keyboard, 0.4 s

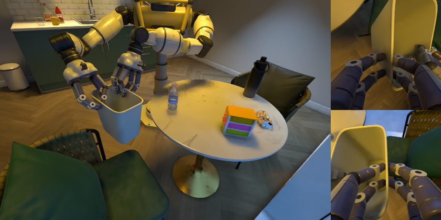R -325 475 690, 48 81 -35, -67 7 -74, 0, tips 29 -10 233, 29 12 233, -29 12 234, -29 -10 234. L -231 476 829, -28 87 -40, -58 -49 -65, 0, tips 29 13 234, 29 -11 234, -29 -10 233, -29 17 234. Camera 1293, 3 58 81, 100 -4 0

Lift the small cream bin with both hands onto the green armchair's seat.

R> d30 r36 s77 k3 e3 j3 L> d29 r35 s77 k1 j1
